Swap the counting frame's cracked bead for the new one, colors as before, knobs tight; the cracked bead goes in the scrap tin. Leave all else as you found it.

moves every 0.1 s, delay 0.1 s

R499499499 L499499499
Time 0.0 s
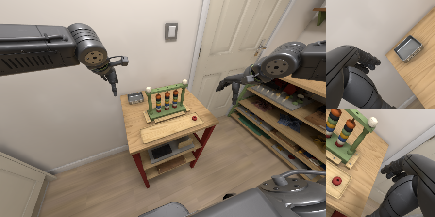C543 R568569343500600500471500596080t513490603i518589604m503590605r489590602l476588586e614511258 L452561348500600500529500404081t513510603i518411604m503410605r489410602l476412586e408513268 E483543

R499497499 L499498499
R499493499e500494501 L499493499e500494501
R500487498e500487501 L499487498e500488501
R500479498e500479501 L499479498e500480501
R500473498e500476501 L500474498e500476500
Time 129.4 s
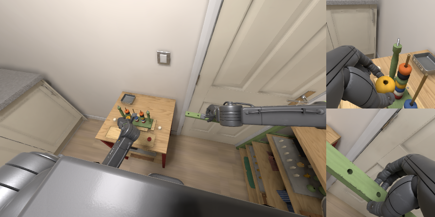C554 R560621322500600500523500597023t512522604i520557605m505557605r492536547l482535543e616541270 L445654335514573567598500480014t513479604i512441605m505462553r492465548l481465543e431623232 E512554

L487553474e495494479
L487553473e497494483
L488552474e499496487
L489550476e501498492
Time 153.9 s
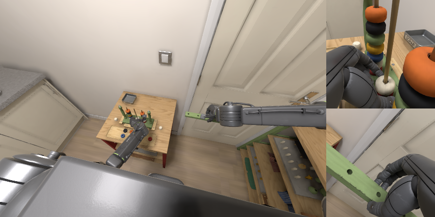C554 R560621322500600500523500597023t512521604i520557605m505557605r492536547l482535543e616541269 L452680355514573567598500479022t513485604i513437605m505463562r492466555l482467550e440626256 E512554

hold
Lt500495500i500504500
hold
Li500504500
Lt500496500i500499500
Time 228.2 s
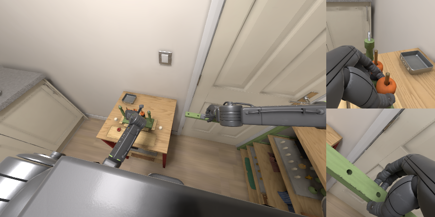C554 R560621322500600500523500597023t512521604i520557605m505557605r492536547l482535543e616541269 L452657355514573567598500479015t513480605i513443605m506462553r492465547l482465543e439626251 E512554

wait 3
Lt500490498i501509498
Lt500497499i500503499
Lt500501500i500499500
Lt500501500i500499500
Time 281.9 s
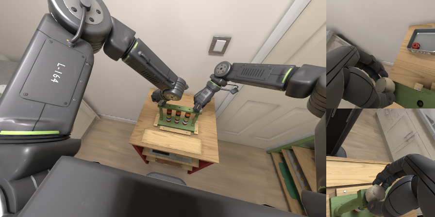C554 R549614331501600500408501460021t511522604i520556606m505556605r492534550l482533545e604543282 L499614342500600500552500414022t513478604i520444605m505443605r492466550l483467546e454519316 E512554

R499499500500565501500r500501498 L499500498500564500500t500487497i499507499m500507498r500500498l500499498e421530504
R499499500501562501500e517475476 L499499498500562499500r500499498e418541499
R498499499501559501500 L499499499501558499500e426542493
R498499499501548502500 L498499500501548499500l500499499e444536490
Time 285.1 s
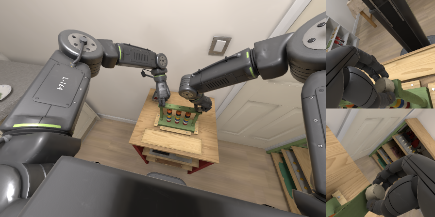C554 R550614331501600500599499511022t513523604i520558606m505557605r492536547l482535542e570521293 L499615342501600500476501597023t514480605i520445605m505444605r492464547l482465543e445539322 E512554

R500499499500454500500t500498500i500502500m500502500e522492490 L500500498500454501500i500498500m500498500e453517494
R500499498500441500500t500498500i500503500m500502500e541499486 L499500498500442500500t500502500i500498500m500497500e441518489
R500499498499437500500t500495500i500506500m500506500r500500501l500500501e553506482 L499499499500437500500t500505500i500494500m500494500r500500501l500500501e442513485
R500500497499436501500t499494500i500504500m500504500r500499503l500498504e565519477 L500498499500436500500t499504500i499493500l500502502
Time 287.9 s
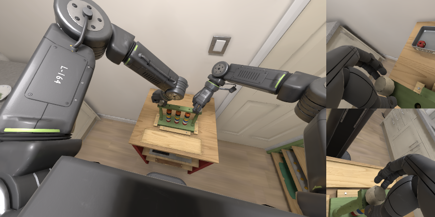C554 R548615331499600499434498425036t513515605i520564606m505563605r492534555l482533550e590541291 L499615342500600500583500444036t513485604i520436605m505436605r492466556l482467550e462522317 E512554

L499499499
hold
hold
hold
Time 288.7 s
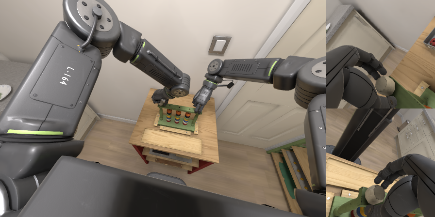C554 R549614331500600500440500420030t513517605i520560606m505561605r492534555l482533550e589538291 L499614342500600500587500451032t513483604i520439605m505439605r492466556l482467550e464522317 E512554

Rt500505500m500495500 Lt500496500i500505500m500505500
Lt500496500i500504500m500504500
Rt500504499i500495499m500499499 Li500501500m501500500
Rt501509497i499493498m500497498r500500498l500501498 Lt500497499i500502499m500502499r500500499
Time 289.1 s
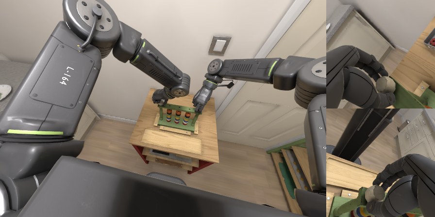C554 R549614331500600500440500420023t513521605i520556606m505557605r492534555l482533550e589538291 L499614342500600500587500451024t513479605i520442606m506442605r492466556l482467550e464522317 E512554

Rt501515496i499490497m500494497l501500498 Lt500491497i499505498m500504498r500500498l500500498
Rt501514496r500500498l501500498 Lt501486496i499508498m499508497r500500497
Rt501514496i499490497m500493498r500500498l501500498 Ll501500498
R499499499500513500500r500500498l500500498e512507495 L499499499500513500500r500500498l501500498e498494498
R499499498500535500500i498490497r500500498l500500498e535515481 L499499499500535500500r500500498
R500499498500553500500t502515496m500495498r500500498l500500498e549518471 L500499499500553500500t501486496m500506498r500500498l500500498e472491500
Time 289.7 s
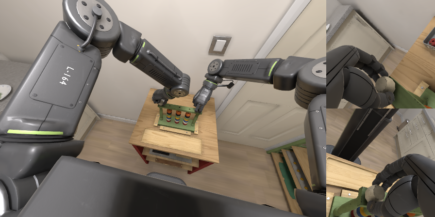C555 R549614331500600500433500426021t512522604i521555606m505555605r492534551l483533546e593540289 L499614342500600500583500444021t513478604i520444605m505444605r492466552l483467547e463520316 E512554

R501499498500562500500t502513497i498492498m500496499r500500498e552518463 L500499498500562500500r500500498l500500498
R500499499500565500500t504514497r500500498l500500498 L500499498500564500500e440510505
R500499500501565500500t504515496i498491497m500494498r499500498l500501498 L500499498500565500500r500500498l500500498e424525505
R500499500501563500500r499501498e523480472 L500499498500563499500e416539502
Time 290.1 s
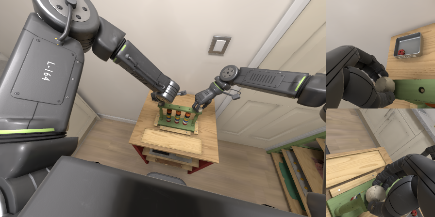C554 R549614331501600499400501491021t512522604i520555606m505556605r492534549l482533544e609542277 L499614342499600500522500402021t513478604i520444605m505444605r492466550l482467545e444522318 E512554

R499499500501561500500 L499499499500560499500e422542495
R498499499501553501500 L499499499501553499500t501487497r500499498l500499499e436538490
R499498498501540502500e473444507 L499499500501540499500e456528489
R500498498500529502500e478464506 L499499500501529499500e473518492
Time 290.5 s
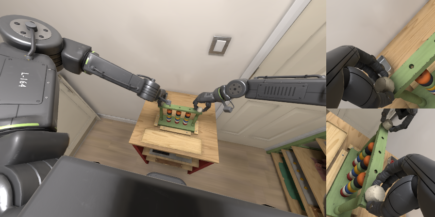C554 R549615332501600500418501558021t513520604i520554605m505554604r491535548l482534543e607525274 L499615342499600500454499411021t513477604i520444605m505443605r492466548l482466544e420535315 E512554

R500498498500522501500 L500499500501522499500e483511494
R499498498500520500500 L500499500500520500500t500487496r499499499l500499499
R500498498500520500500 L500499499500519500500e494503497
R500498499501521500500e522534492 L501499498500520500500e495502497
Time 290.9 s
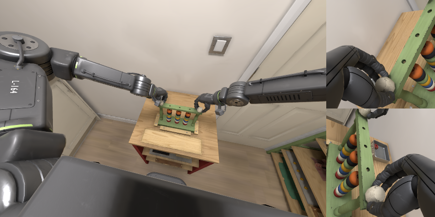C554 R549614331500600499437501578021t512521604i520554605m505554605r491535548l482534543e609526272 L499614342500600500430500428021t514478604i520444605m505444605r492465547l482465543e416537313 E512554

R500499500501526500500 L500500498500525500500
R500498500501532500500 L499500498499531500500
R500498500501536500500 L500499499500535500500e506489501
R500498500501540500500 L500499501501538500500e498516502
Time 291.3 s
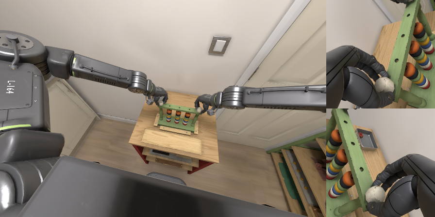C554 R549614331500600500466500594021t512521604i520554605m505555605r491535548l482534543e613536272 L499615342499600499411499454021t513478604i520445605m505444605r491465547l482465542e416533313 E512554

R500498500500545500500 L500499501501544500500
R499498499500550500500e477507526 L500499499500550499500
R499499498500555500500t504516496i499492498m500495498r500501499l500501500e464493533 L500499498499556499500
R499499498500560500500e445475539 L500499498499561499500t498486496r500499500
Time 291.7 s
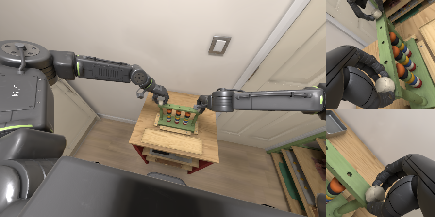C554 R550614331499600500521500598021t512521604i520555605m505555605r491535548l482534543e606539280 L499615343499600500400499506021t514478604i520445605m505444605r491465547l482465542e416546314 E512554

R499499498500563499500e433463538 L500499497499565499500
R499499499499564498500e426461533 L500499497499565499500e549513519
R499498499499561498500e429466524 L501499497499562500500e555498517
R500498499500557499500e435473517 L502500496499558500500e567471514
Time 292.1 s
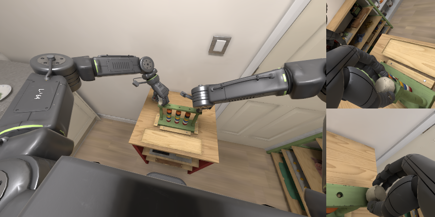C554 R550614331499600500582501557021t512522604i520555605m505556605r491536547l482535543e583526291 L499614342501600500433500574021t514478604i520445605m505444605r491464547l482465542e430551320 E512554

R500498499500546499500e449482510 L502499497500547501500e565457509
R500498500500529500500 L501498499501528501500e546464503
Rt505514496i498490497m500493497 Lt498486496m501504499
R499498499 L500498499
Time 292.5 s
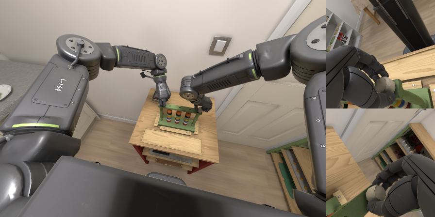C554 R550614331500600500599500510021t512523604i520556606m505556605r491536547l482535543e571522293 L499615342501600500476501597021t514479604i520445605m505445604r491464547l482465542e446539322 E512554

hold
R499498499500500500500
R499498499500499500500t502508498i499494499m500496499 L500499497500500501500t498492498i499503499m500502499
R499499499500497500500t500501500i500499500m500499500 L500499497500498501500t500499500i500501500m500501500
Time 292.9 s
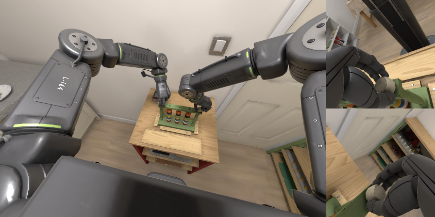C555 R549614331500600500600500509021t513522604i520556606m505556605r491536547l482535543e570521293 L499615342501600500477501597021t514479604i520445605m506445605r491464547l482465542e446539322 E512554

R500499499500487500500t500499500i500501500m500501500 L500499497500487501500t500501500i500499500m500499500e488507500
R500499499500467500500t500498500i500501500m500501500 L500499498500467501500t500501500i500498500m500498500e466512497
R500499498500449500500t500498500i500502500m500502500e528494489 L499500498500450501500t500502500i500498500m500497500e446519493
R499499498499439500500t500498500i500503500m500503500e545501485 L498499499500440500500t500502500i500498500m500497500
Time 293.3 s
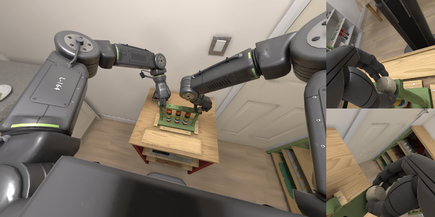C554 R549614331501600500595499533025t514520605i520557606m505558605r491536547l482535543e574519291 L499615342500600500455500589026t514481604i520443605m506443605r491464547l482465542e436542321 E512554

R500500497499436501500t499494500i500507500m500505500r500499502l500499502e558510481 L499499499500436500500t500505500i500495500m500495500r500500501l500500501e445507483
R501500497500436501500t499495500i500505500r500498505l500499503e570523474 L500498498500435500500t499503500i500495500m500495500r500502505l500502504
R501500498500437501500i500503499r500500504l501498503e573535468 L501499498500437499500r500501504l500501503e464485484
R502499499501441501500t500499500r500500502l501499504e568541464 L501499498501441499500l501501505
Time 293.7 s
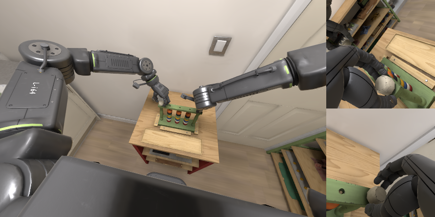C554 R549614331500600499545501589035t513515605i520564606m505563605r492534550l482534545e596525283 L499615342499600500405499532034t514485604i520438605m506437605r492465550l481466545e420540315 E512554

R502499499501446500500r500500502e556539464 L502498498501446498500r500502503e510447492
R503499499502457500500m501501500l500500503e539530471 L501497498500458498500r500502503l501501503e527443495
R503500499501468501500r500500502e525520479 L500497497499469498500l500501502e523461497
R501500500501476501500r500500502 L499498497499477499500r500500502l500500501e504490498
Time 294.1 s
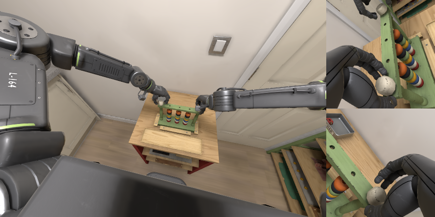C554 R549614331501600500485500599036t513515605i520564605m505564605r492534553l482533549e611536273 L499615343499600501404500471035t513485604i520437605m506436605r492467553l482467549e424523313 E512554

R500500500500479501500e507504492 L500500497500479499500l500500501
R498500499500480500500e505503494 L499500499500479499500r500499501
R499499499500480500500r500500501 L499499501501479500500r500499501
R500500498500476500500 L500498500501475500500
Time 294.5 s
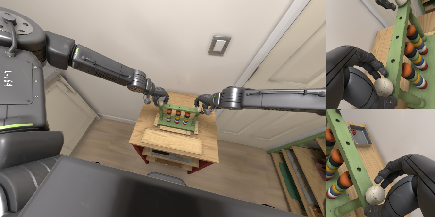C554 R549614331500600500459500591037t513515605i520564605m506564605r492534554l482533550e614536270 L499614342500600499415500448035t513485604i520437605m506436605r492467555l482467550e419530313 E512554

R501500498500470500500e493483503 L501499500501469500500e496520504
R501499499500465500500e496494503 L501499499501465499500
R500498501500462500500 L500499500500461499500
R500499501500458500500 L500499500500457500500
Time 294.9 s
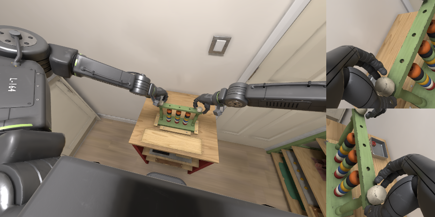C554 R550614331501600499429501570037t513515605i520564605m506564605r492534555l482533550e613534271 L499614342500600500440500420035t513485604i520437605m506436605r492466556l482467550e419536315 E512554

R499499499500453501500 L501499499500453500500e530507514
R500499498500447502500 L501500498500448500500e543498515
R499499498500441502500 L501500498500443500500e560480513
R498499498500437502500 L500500499500439501500e574467508
